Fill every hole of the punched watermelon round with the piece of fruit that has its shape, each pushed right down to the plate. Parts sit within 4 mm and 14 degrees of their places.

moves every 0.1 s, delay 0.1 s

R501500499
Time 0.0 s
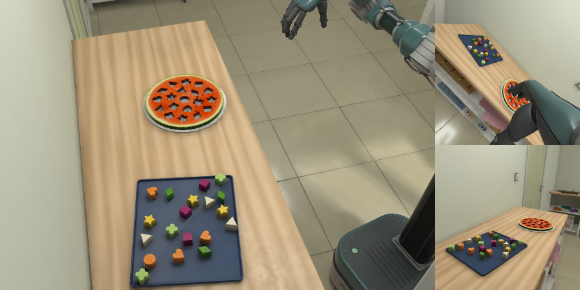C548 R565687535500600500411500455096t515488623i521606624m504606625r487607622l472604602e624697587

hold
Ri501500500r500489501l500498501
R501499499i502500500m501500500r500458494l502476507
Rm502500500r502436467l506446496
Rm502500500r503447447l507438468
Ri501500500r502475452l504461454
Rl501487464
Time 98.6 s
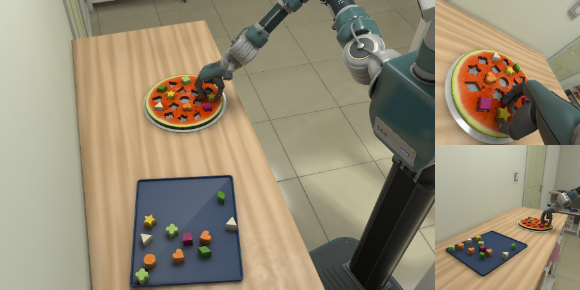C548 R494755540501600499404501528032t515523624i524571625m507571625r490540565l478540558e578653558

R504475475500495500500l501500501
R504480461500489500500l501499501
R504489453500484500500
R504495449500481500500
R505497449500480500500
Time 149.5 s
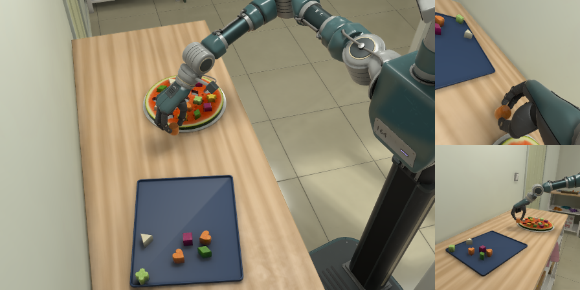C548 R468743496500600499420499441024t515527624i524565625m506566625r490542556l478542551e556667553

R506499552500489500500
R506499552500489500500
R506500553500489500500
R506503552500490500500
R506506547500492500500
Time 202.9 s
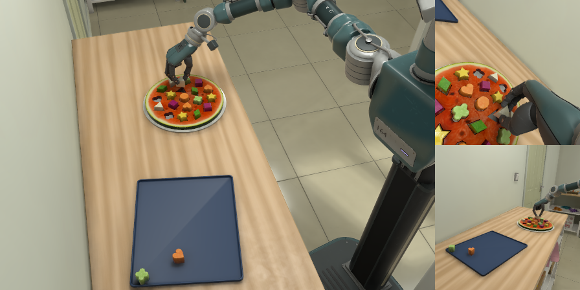C548 R468748552500600501408500460013t515533624i524561625m506560625r490543556l478541551e566669557

hold
R502502500499500500500
R502506500
R501509500499500500500
R501510499
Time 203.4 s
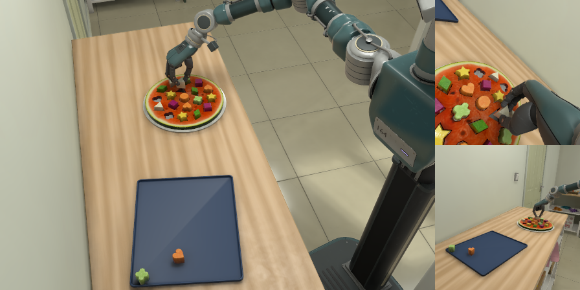C548 R468751553500600500408500460013t515533624i524561625m506560626r490543556l478541551e565669557

R501510499
R501510499
R501509499
R501508498t499511497
R501508498
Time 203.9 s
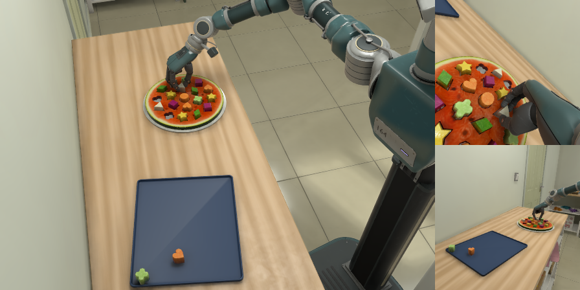C548 R468757553500600500408500460013t515533624i524561625m506560626r490543556l478541551e563670556

R502507499
hold
R502504499
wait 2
R502503499t500505499i500498500m500497499
R502501499t500499500i500499500m500499500
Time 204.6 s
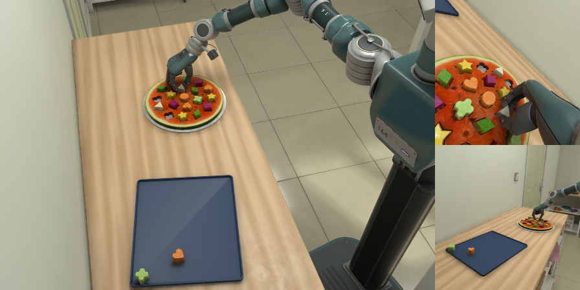C548 R468757552499600500408499460013t514533624i524561625m506560625r490543556l478541551e562671556

R502500499i500501500m500501500
R502499499t500498500i500502500m500502500
Rt500499500i500503500m500503500
Rt500498500i500503500m500503500
Rt500492500i500509500m500510500r500500503l500499502
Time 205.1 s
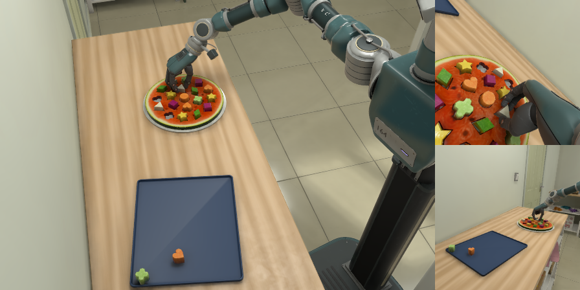C548 R468757553500600500408500460018t515530624i524564625m506563625r490543556l478541551e562671556

Ri499510500m500511500r500499504l500498505
Rr500498507
R502497499i500502500m500502500
R502492499i500498500m500498500r500500503l501500502
R502485497r500500502l501500502
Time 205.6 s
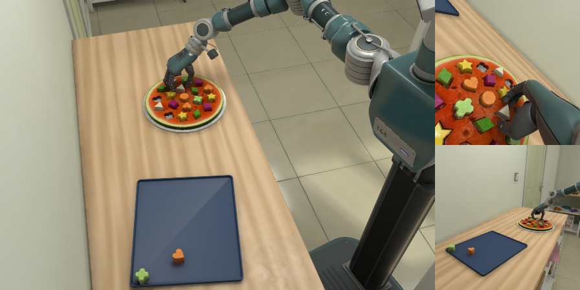C548 R468756553500600500408500460035t514523624i523572625m506572625r490541563l478539556e563670556

R502478487r500500502
R502475474l500500502
R503480460r500500502
R503487449
R503493444
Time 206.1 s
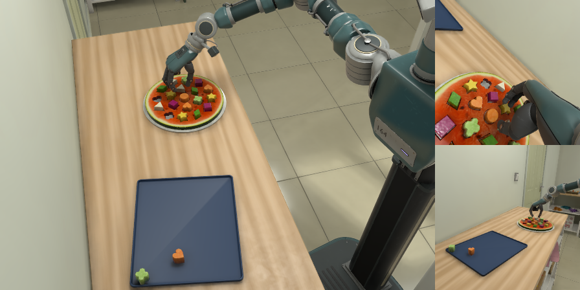C548 R469747537499600500408499460033t514523624i523571625m506571625r490541566l478539559e567666557

R503497443
R504499443500500500500e489505497
R504499443
R503498443
R504500443
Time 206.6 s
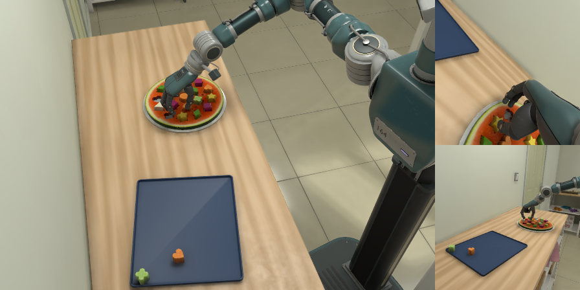C548 R471746507499600499409499460033t514523624i523571625m506571625r490541566l478539559e561667555

R504500443
R503500443
R503500443
R504500444501500500500
R504499444
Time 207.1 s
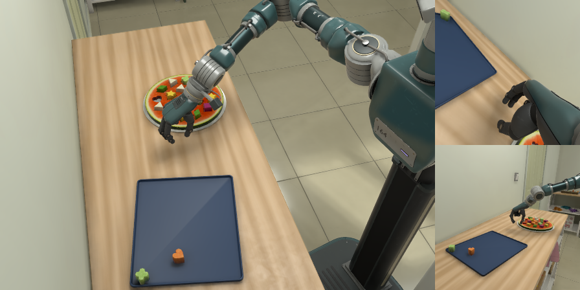C548 R472746477500600500409500459033t514523624i523571625m506571625r490541566l478539559e547673548

R504499443500500500500
R504500443
R504500444e468511470
R504500444e469509468
R504499443e469509463
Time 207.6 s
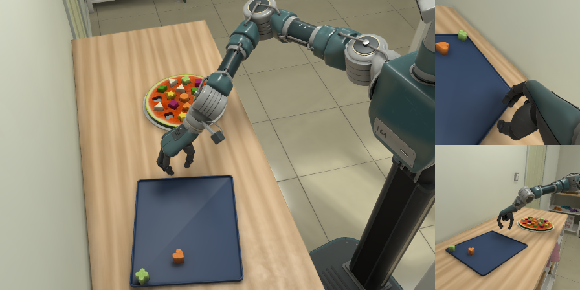C548 R474746447500600500409500459033t514523624i523571625m506571625r490541566l478539559e530679532

R505499443
R504499444500499500500
R504499444
R504500444
R504501444e481508450
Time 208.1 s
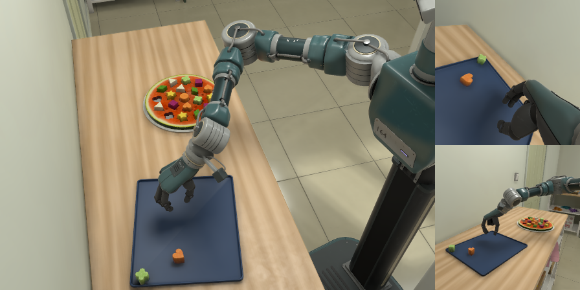C548 R476746417500600500409500459033t514523624i523571625m506571625r490541566l478539559e516685509

R504502445e485507452
R504504449e489507454
R504506456
R503508471
R502508484
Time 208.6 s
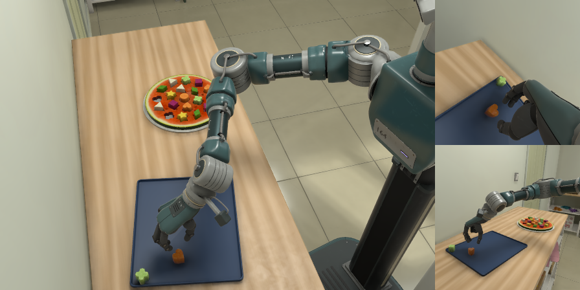C548 R477749392500600500409500458033t514523624i523571625m506571625r490541566l478539559e511689486

R501505494
R501502498
hold
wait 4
R502500501
hold
